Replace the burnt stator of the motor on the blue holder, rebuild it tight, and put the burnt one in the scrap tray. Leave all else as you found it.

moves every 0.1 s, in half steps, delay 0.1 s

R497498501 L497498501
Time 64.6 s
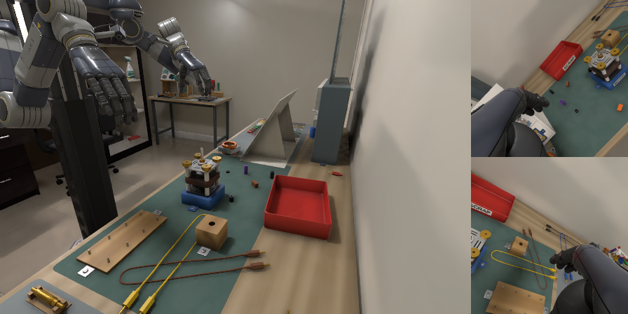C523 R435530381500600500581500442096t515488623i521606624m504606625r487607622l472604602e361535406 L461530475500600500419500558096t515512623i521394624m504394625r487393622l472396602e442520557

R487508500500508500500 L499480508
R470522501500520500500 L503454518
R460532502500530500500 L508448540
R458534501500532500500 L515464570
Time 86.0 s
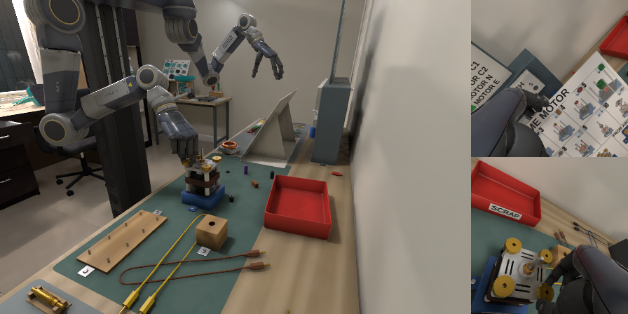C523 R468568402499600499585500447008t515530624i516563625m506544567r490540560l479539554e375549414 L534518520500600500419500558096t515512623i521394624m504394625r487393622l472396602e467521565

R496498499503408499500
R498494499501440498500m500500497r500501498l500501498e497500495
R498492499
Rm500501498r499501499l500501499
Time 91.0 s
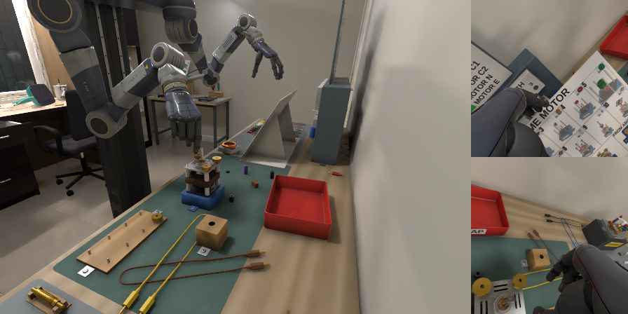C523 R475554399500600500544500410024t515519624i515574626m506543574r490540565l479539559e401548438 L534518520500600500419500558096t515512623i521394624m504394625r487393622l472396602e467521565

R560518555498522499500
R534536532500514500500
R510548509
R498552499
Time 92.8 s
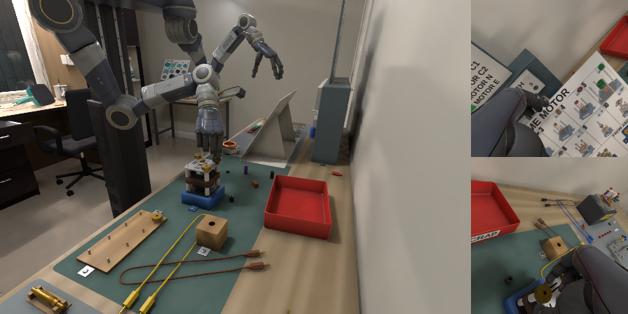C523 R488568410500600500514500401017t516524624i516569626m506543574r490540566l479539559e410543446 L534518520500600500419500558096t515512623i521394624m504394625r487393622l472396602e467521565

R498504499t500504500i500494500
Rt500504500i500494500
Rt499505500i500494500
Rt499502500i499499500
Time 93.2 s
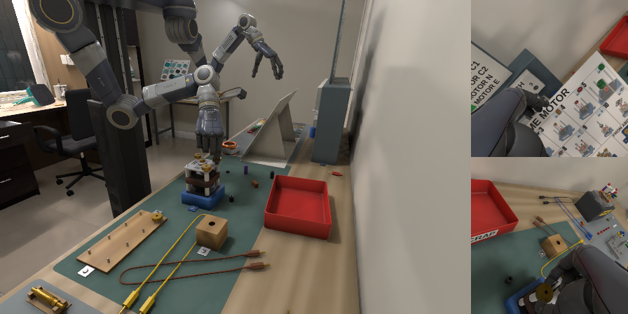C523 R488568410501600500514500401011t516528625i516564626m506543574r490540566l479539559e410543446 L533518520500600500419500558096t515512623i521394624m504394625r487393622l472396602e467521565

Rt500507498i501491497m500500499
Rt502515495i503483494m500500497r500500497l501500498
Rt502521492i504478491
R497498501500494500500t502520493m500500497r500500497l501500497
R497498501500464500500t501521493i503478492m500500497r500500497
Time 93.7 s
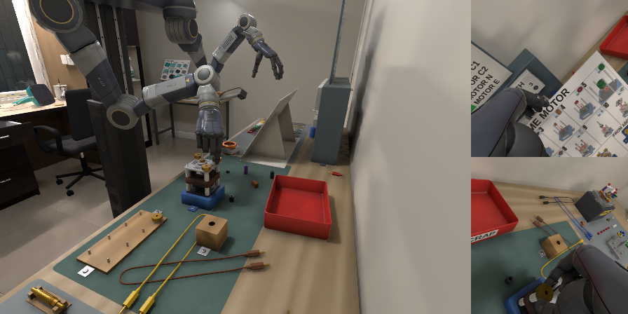C523 R488568410500600500514500401008t516529624i516562625m506543572r490540564l479539558e410543446 L534518520500600500419500558096t515512623i521394624m504394625r487393622l472396602e467521565

R497498501500432500500m500500497l501500497
R497498501500416500500m500500497r500500497
R496498499501412498500
R496498499503412499500m500500497r500501497l500500498
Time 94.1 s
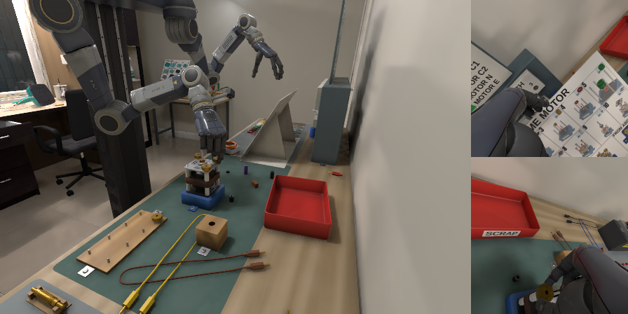C523 R488568410500600500554500416008t516530624i515562626m506544568r490540560l480539555e401548439 L534518520500600500419500558096t515512623i521394624m504394625r487393622l472396602e467521565

R496498501500412500500
R496498501500412500500m500500497l500501498
R496498499501418498500e503500497
R496498499501448498500m500501498r499501499l500501499
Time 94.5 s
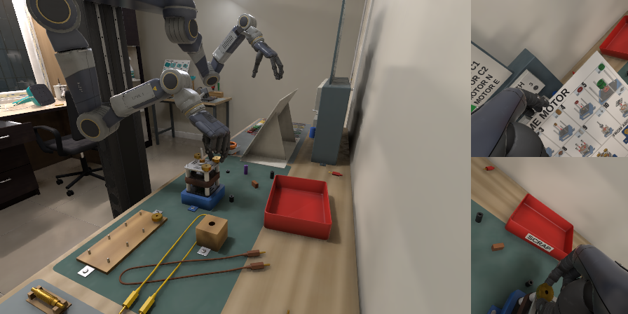C523 R488568410500600500594500467008t515530624i515563626m507544565r491540558l479539553e394550431 L534518520500600500419500558096t515512623i521394624m504394625r487393622l472396602e467521565

hold
hold
Ri504477491r500501499l500501499
Rt501515496i503483494
Rt500505499i501494499l501500500
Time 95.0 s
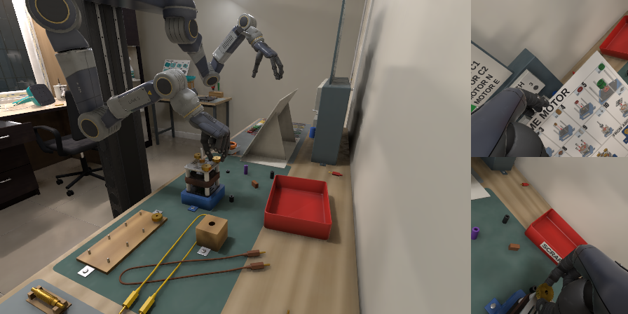C523 R488568410500600500599499489008t516530624i515563626m507545563r490542556l478541551e395550432 L534518520500600500419500558096t515512623i521394624m504394625r487393622l472396602e467521565

R496498499502508501500t500499500i500501500r500499501l500499501
R496500499502542501500t500498500i500502500
R496500501500578500500t500497500i499503500
R497498501500596500500t500496500i499503500
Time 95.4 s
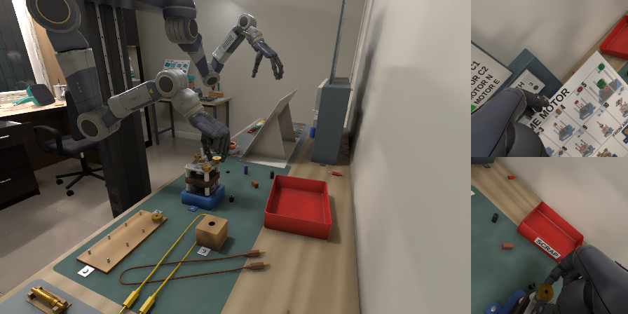C523 R488568410500600501595500468012t515528624i515565626m507545563r490541557l478540552e394550432 L534518520500600500419500558096t515512623i521394624m504394625r487393622l472396602e467521565

R500498500500602500500t500491500i500510499m500500502r500500502l500500503
R500500500498602499500t500493500m500499507r500499506l501499503
R498498499497598501500i501506499m500500506e565472559
R501498490499564502500i500501500m500500506r500500503l501499504
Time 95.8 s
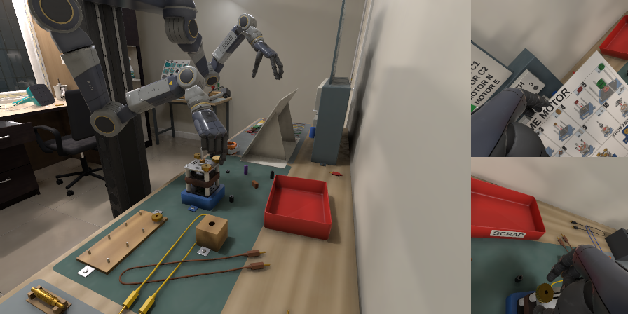C523 R488568410501600500547500412024t515520624i515575625m507544568r490540561l478539555e400548438 L534518520500600500419500558096t515512623i521394624m504394625r487393622l472396602e467521565

R502498480500524500500m500500505r500500502
R490500472r500500502l500500503
R478498470i500499500r500500502
R486500466r500500502l500500501
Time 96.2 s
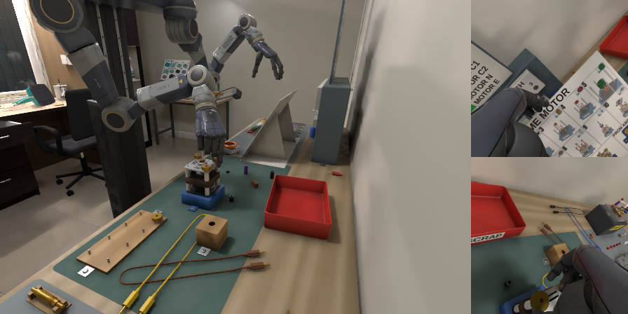C523 R488568406501600500529500404029t516515625i515575625m507544573r490540564l479539558e407545443 L534518520500600500419500558096t515512623i521394624m504394625r487393622l472396602e467521565

R501500465t499506500l500500501
R518500470t500508500
R530498485t503508500
R534498505t505507499
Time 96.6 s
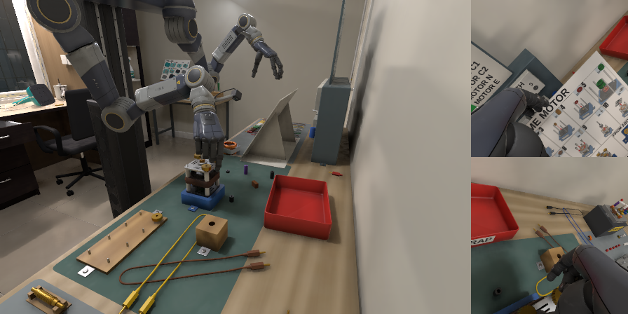C523 R489568400500600500529500404026t511518624i515574625m507544574r490540566l478539559e408545442 L533518520500600500419500558096t515512623i521394624m504394625r487393622l472396602e467521565

R529498522
R510500533500500500500t504500500
R493500535t502497501
R477500526t500494501
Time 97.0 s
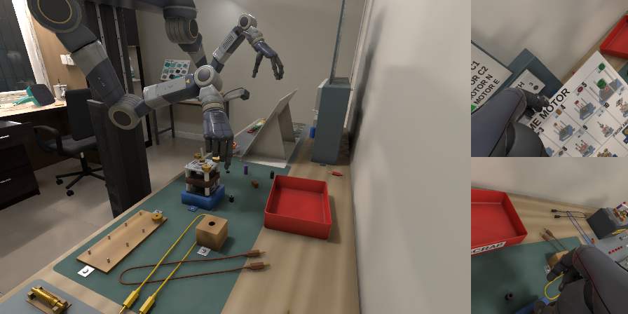C523 R494568404500600500529499404017t518528623i515574625m507544574r490540566l478539559e412543444 L534518520500600500419500558096t515512623i521394624m504394625r487393622l472396602e467521565

R466498514t497491501
R461500496t494490501
R463500478t490492501
R478500465t489498500
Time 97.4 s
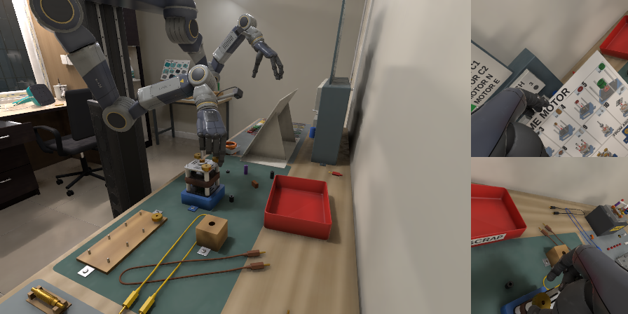C523 R489568406501600500529499404030t521515625i515574625m507544574r490540566l478539559e407545443 L534518521500600500419500558096t515512623i521394624m504394625r487393622l472396602e467521565

R498500461t491504499
R518500470t496506499
R530500485t500505500e533486515
R530498505t503504500
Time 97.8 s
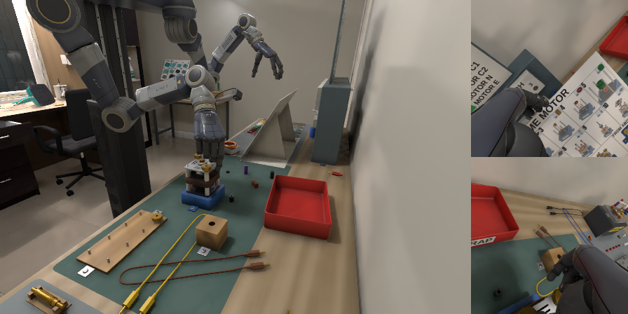C523 R489568400500600500529500404028t508516624i515574625m507544574r490540566l478539559e408545442 L533518520500600500419500558096t515512623i521394624m504394625r487393622l472396602e467521565

R526498523t507503501
R512498533t509499501
R496500539t509494502
R477500532t506490502
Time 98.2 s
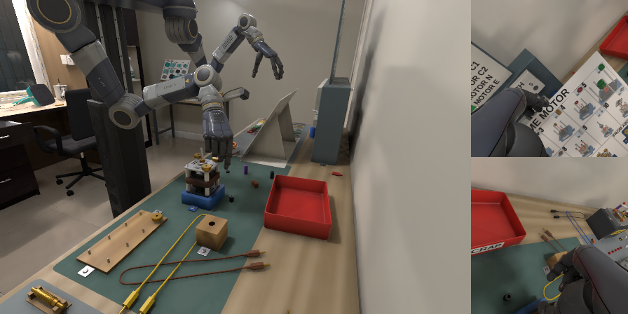C523 R494568403500600499529499404014t514530623i515574625m507544574r490540566l478539559e413543444 L534518520500600500419500558096t515512623i521394624m504394625r487393622l472396602e467521565

R464500522t503484502
R460502500t497485501
R462502479t492488501
R479500466t491495500
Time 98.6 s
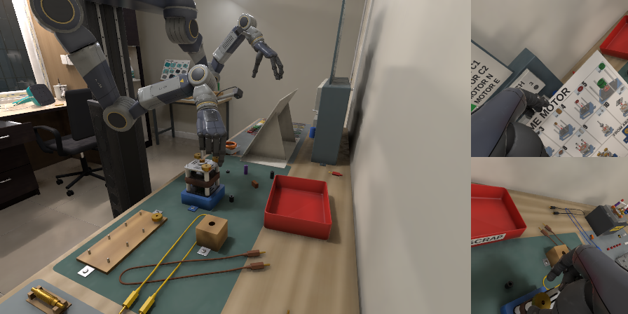C523 R488568406501600500529499404033t521512625i515574625m507544574r490540566l478539559e406545443 L533518521500600500419500558096t515512623i521394624m504394625r487393622l472396602e467521565

R498500461t492502500
R517500472t496505499
R528498484t499510500
R532498504t504511500
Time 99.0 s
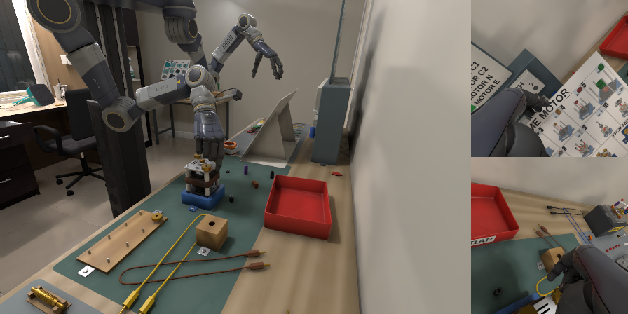C523 R489568400500600500529500404035t507510624i515574625m507544574r490540566l478539559e408545442 L533518520500600500419500558096t515512623i521394624m504394625r487393622l472396602e467521565

R529498522t509510500
R516498535t514506501
R502500540t516499502
R480500536t511492502
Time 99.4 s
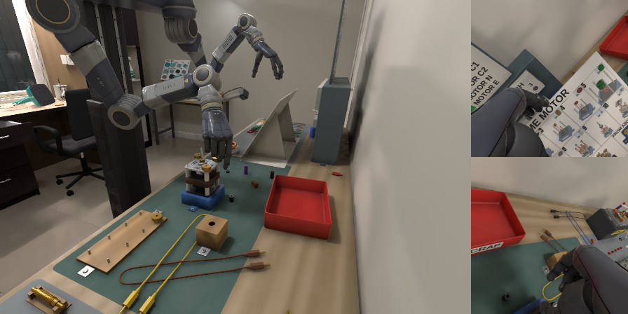C523 R493567404500600500529499404013t516532622i515574625m507544574r490540566l478539559e412543444 L534518520500600500419500558096t515512623i521394624m504394625r487393622l472396602e467521565

R465500522t506487502
R460500502t499486502
R464502480t495488502
R478502465t491493501
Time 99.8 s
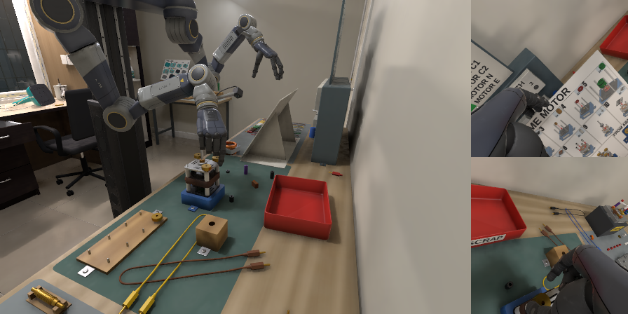C523 R489567407501600500530499404027t527517624i515574625m507544574r490540566l478539559e408545443 L534518521500600500419500558096t515512623i521394624m504394625r487393622l472396602e467521565

R494502460
R512500468t491508500e522490509
R528500480t493515499
R534500498t500520499
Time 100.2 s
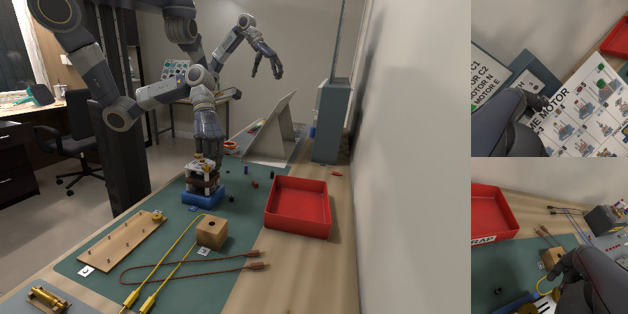C523 R489567401500600500530500404041t509503624i515574625m507544574r490540566l478539559e408545443 L533518520500600500419500558096t515512623i521394624m504394625r487393622l472396602e467521565

R532498517t508520500
R519498531t514514500
R504498541t517506501
R486500544t512497502
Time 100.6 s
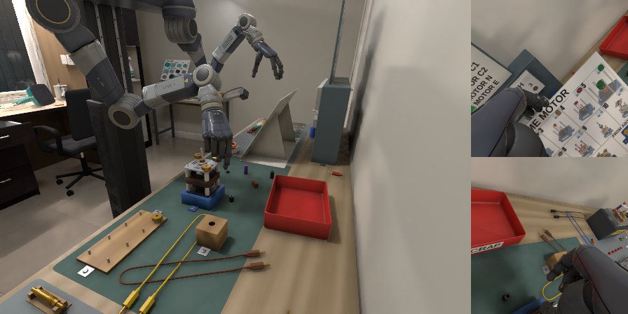C523 R494567404500600500530500404011t515533622i515574625m507544574r490540566l478539559e412543445 L534518520500600500419500558096t515512623i521394624m504394625r487393622l472396602e467521565

R476500541t507491502
R471498526t501488503
R472498510t497490501
R482498503t495494501
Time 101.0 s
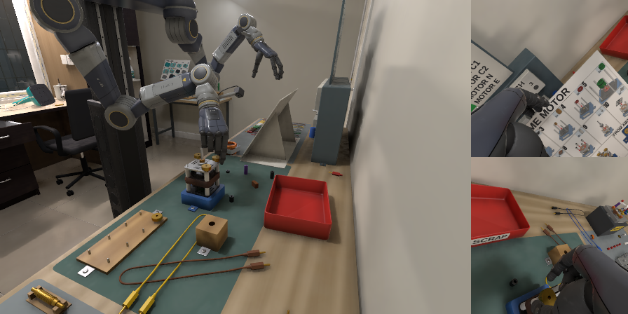C523 R490567410501600499529499404021t521523624i515574625m507544574r490540566l478539559e408544445 L533518521500600500419500558096t515512623i521394624m504394625r487393622l472396602e467521565

R494500500t495497500
hold
hold
hold
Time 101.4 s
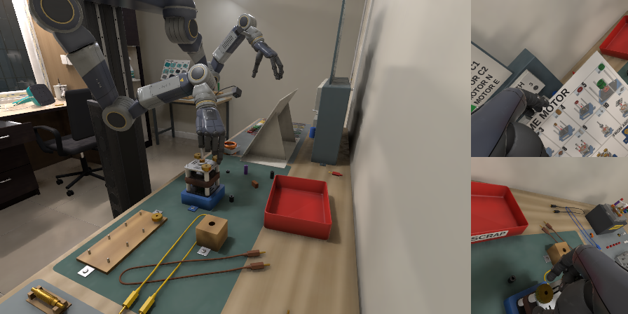C523 R488567410500600500529500404025t516519624i515574625m507544574r490540566l478539559e407545444 L534518520500600500419500558096t515512623i521394624m504394625r487393622l472396602e467521565

hold
R500500487
R502502475
R493500470
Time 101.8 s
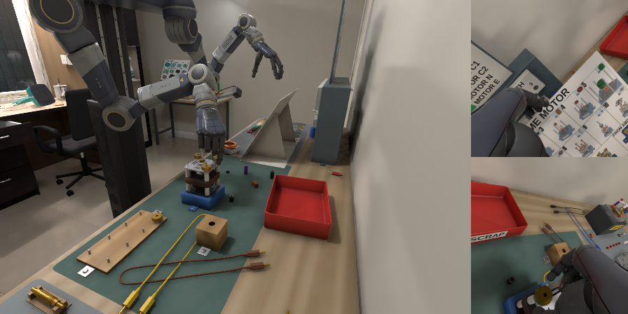C523 R489567409500600500529500404025t515519624i515574625m507544574r490540566l478539559e407545444 L533518520500600500419500558096t515512623i521394624m504394625r487393622l472396602e467521565

R482498471
R486500466t498505500
R495500465t498508499
R487498481t500510499
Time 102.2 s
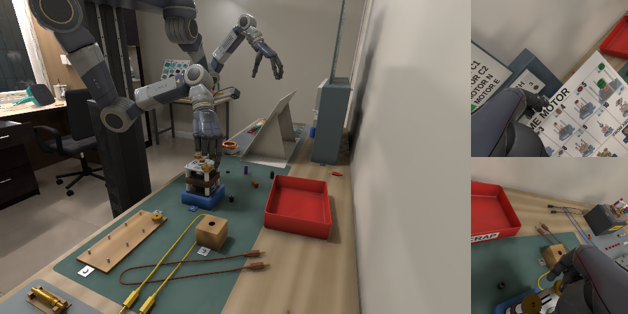C523 R487567403500600500529500404031t513513625i515574625m507544574r490540566l478539559e407545442 L533518521500600500419500558096t515512623i521394624m504394625r487393622l472396602e467521565

R479498508t503510499
R489498534t502502500
R508498547t501498500
R516498541t500497501
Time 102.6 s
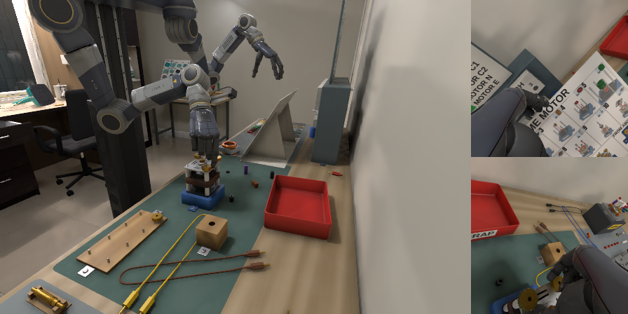C523 R485567406500600500529500404022t515522624i515574625m507544574r490540566l478539559e404546441 L534518520500600500419500558096t515512623i521394624m504394625r487393622l472396602e467521565

R515498524
R508498509
hold
R496500499
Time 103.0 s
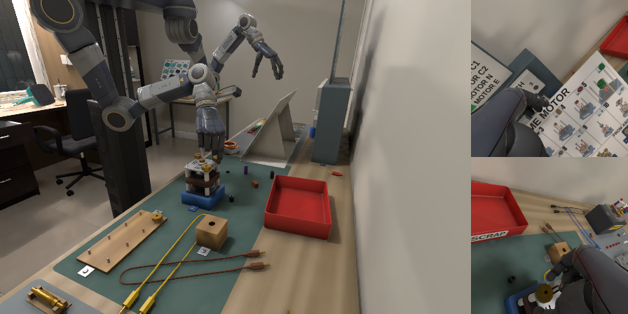C523 R488567410500600500529500404025t515519625i515574625m507544574r490540566l478539559e407545444 L534518520500600500419500558096t515512623i521394624m504394625r487393622l472396602e467521565

hold
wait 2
R498500499
R498500499
hold
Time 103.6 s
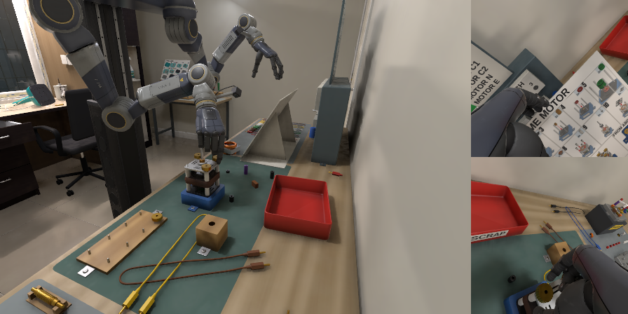C523 R488567410500600500529500404025t515519625i515574625m507544574r490540566l478539559e407545444 L534518520500600500419500558096t515512623i521394624m504394625r487393622l472396602e467521565

hold
R497500501500518500500t500506500i500495500
R497500501500532500500e527484526
R500498500500524500500t500506500i500495500
Rt500505500i500495500
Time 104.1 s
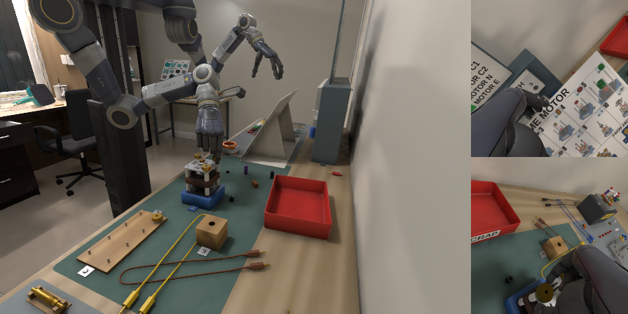C523 R488567411500600500514500401017t515525625i515570625m507544574r490540566l478539559e410543447 L534518520500600500419500558096t515512623i521394624m504394625r487393622l472396602e467521565

R496500499t500505500i500495500
Rt500505500i500495500
Rt500502500i500495500
Rt500504499i500497499
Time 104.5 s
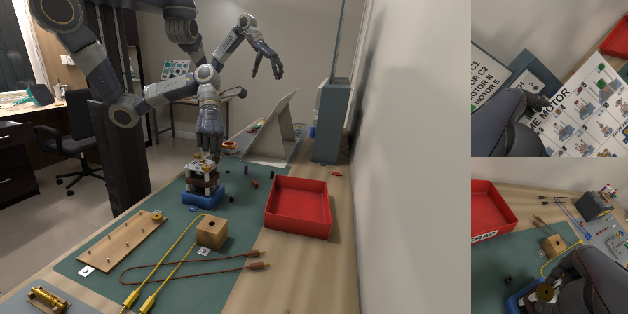C523 R488567410500600500514500401011t515529625i515565626m507544574r490540566l478539559e410543447 L533518520500600500419500558096t515512623i521394624m504394625r487393622l472396602e467521565

Rt501511497i502490497m500500498r500501498l501500498
Rt501518494i503484495m500500497r500500497
Rt501519493i503482494m500500497r500500497l501501497
R498498499501494498500t501519494m500500497r500500497
R498498499501464498500i502482494m500500497r500500497l501500498
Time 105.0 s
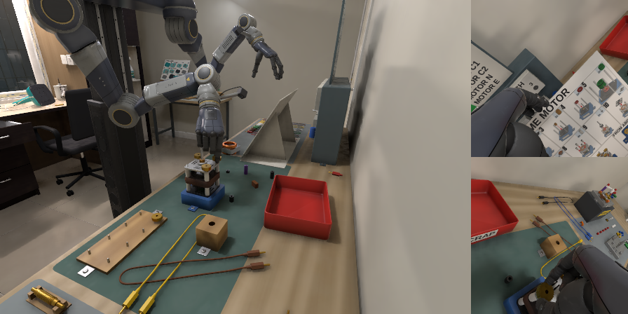C523 R488568411500600500514500401008t515531624i516564625m507544571r490540563l479539557e410543447 L534518520500600500419500558096t515512623i521394624m504394625r487393622l472396602e467521565

R498498499500430500500m500500497r500500497l500500498
R496498499500414500500m500500497r500500497l500500498
R496498499501412498500
R498498499501414498500m500500497r500501497l500501498
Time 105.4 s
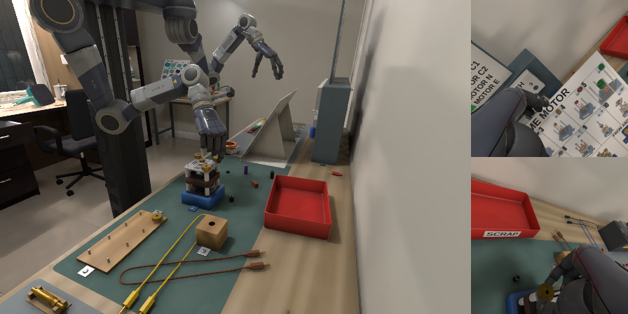C523 R488568411500600500554500416008t515531624i515564625m507544567r490540560l479540554e401547440 L533518520500600500419500558096t515512623i521394624m504394625r487393622l472396602e467521565

R498498499500414500500
R498498499500412500500m500500497l500501498
R498498499501418498500m500501498r499501499
R498494499501448498500
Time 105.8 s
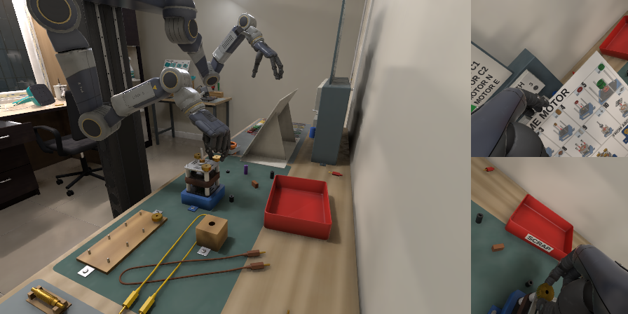C523 R488568411500600500594500467008t515531624i515564625m507544564r491541557l479541552e395550432 L534518520500600500419500558096t515512623i521394624m504394625r487393622l472396602e467521565

R498490499
Rt502519494r500501499l500501499
hold
hold
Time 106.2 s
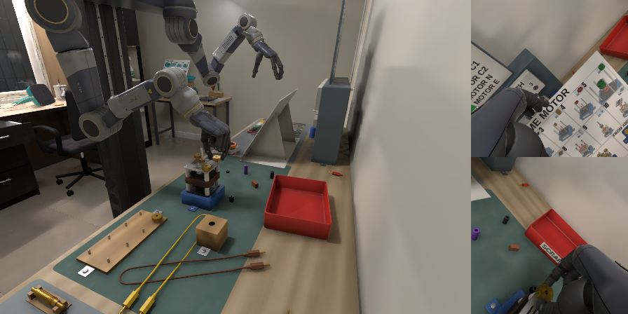C523 R488567410500600500599500489009t515530624i515563625m507545563r490542556l478542551e396550432 L534518520500600500419500558096t515512623i521394624m504394625r487393622l472396602e467521565

R497496501t501510498i502491498
R497500501500508500500t499500500i500499500l500499501
R496500501500542500500t500499500i500501500r500500501
R496500501500580500500t501498500i500503500e497498516
R498502499500598500500t501496500i500504500
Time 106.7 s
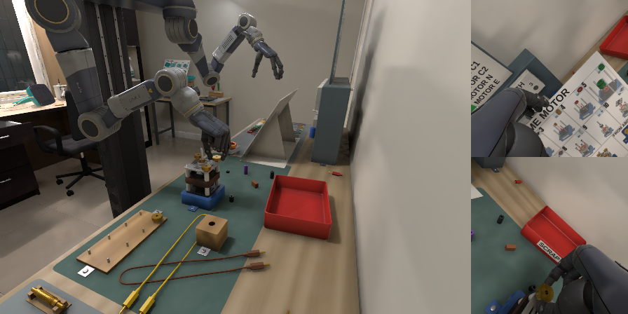C523 R488567410500600500595500468012t514529625i515565626m507545563r490542556l478541552e395550433 L534518520500600500419500558096t515512623i521394624m504394625r487393622l472396602e467521565

R498502499500602500500t500494500i500505500m500499503r500499502l501500501
R496500499499602502500i500503500m500499507r500498503
R498500499499596502500t500498500m499498507r500498506l501498505
R497500501499560502500m499500506l500499504
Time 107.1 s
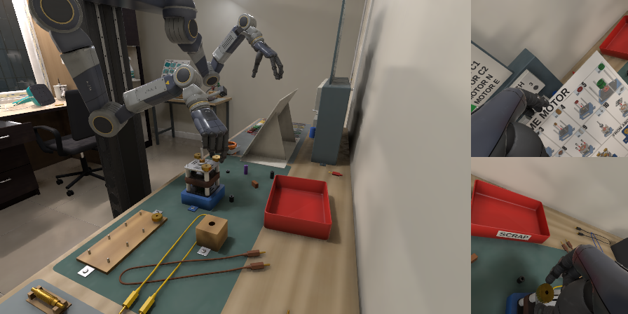C523 R488567410501600501555500416019t515523625i515570625m507544566r490541558l478541552e401547440 L534518520500600500419500558096t515512623i521394624m504394625r487393622l472396602e467521565

R496500501499522502500m500500502r500500504
Rm500500502r500501503l500500502
Rm500500502r500500502
Rm500500502r500500502l500500502
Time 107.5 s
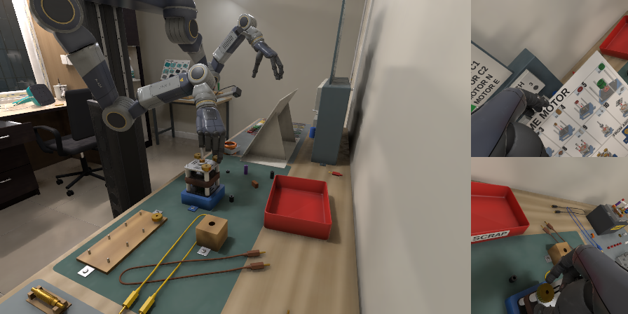C523 R488567411500600500530500405019t515523625i515570626m506543571r490540564l478540557e407545444 L534518520500600500419500558096t515512623i521394624m504394625r487393622l472396602e467521565

Rm500500502
R498500499500510500500t500507500i500495500l501500502
R498498499500528500500
R496498499500530500500t500507500i500494500
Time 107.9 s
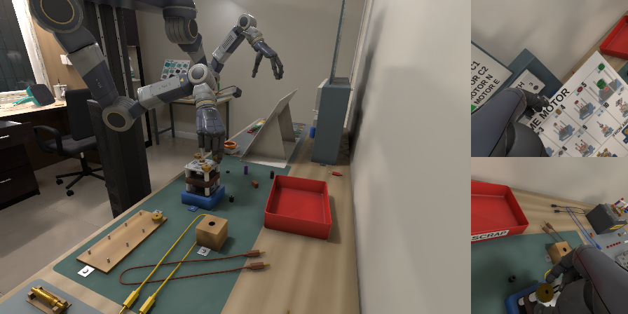C523 R488567411500600500527500404017t515524625i515569626m506543574r490540566l478540559e407545444 L534518520500600500419500558096t515512623i521394624m504394625r487393622l472396602e467521565

R496500499500516500500t500506500i500494500
R496500499t500504499i500496499
Rt501511496i501490496m500500498r500500498l500500498
Rt502518494i502483494m500500497r500500497
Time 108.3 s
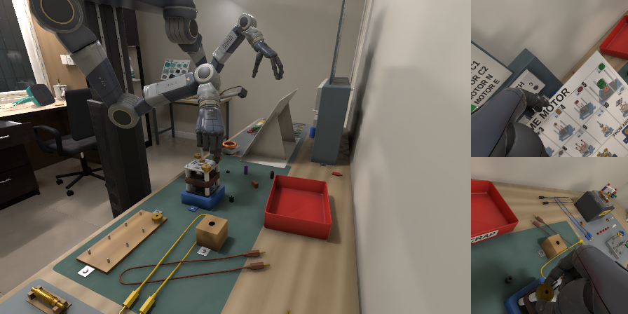C523 R488567411500600500514500401010t514529625i515565626m506543574r490540566l479539560e410543446 L534518520500600500419500558096t515512623i521394624m504394625r487393622l472396602e467521565

Rt503520493i503482494m500500497r500500497l500500497
R498498499500480500500t502519494m500500497r500500497e486504498
R498498499500446500500m500500497r500500497l501501498
R498498499501422498500m500500497r500500497l501501498
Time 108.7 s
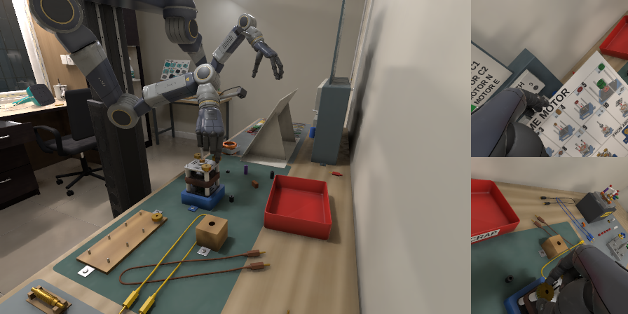C523 R488568411500600500520500402008t515531624i516564625m506543571r490540563l479540557e409543446 L534518520500600500419500558096t515512623i521394624m504394625r487393622l472396602e467521565

R498498499501412498500m500500497r500500497l500501498
R498498499501412498500
R498498499501412498500m500500497r500501497l500500498
R497498501500412500500
